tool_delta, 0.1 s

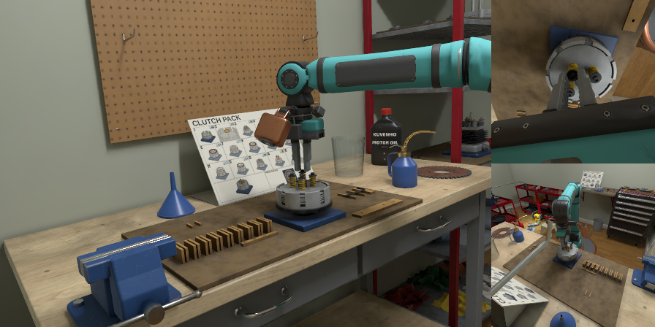R 130 217 1042, 0 100 1, 85 0 -53, 15. Camera 361, -1 19 98, 100 8 0

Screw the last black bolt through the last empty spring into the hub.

R500499500499499430500
